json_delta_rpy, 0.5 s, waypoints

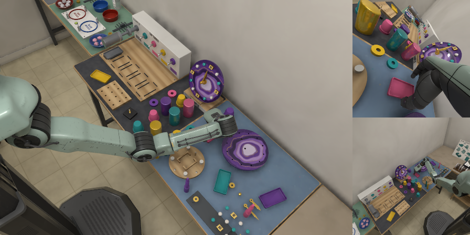R 733 -159 64, 19 -3 -98, 29 96 3, 45, tips 19 12 149, 20 99 150, 7 52 89, -13 48 80. Base. Camera 134 -613 1210, 36 44 -82, 78 -62 1

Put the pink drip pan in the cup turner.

{"arm": {"position": {"x": 9.1, "y": -4.6, "z": -16.0}, "rotation": {"roll": -2.2, "pitch": -3.4, "yaw": 16.5}, "thumb": {"thumb_x": 0.6, "thumb_y": -0.4, "thumb_z": 0.0}, "index": {"index_x": 0.1, "index_y": 0.3, "index_z": -0.1}, "middle": {"middle_x": 0.0, "middle_y": 0.0, "middle_z": -0.1}, "ring": {"ring_x": 0.0, "ring_y": 0.2, "ring_z": -0.6}}, "base": {"forward": 0.0, "left": 0.0, "turn_left": -0.1}}
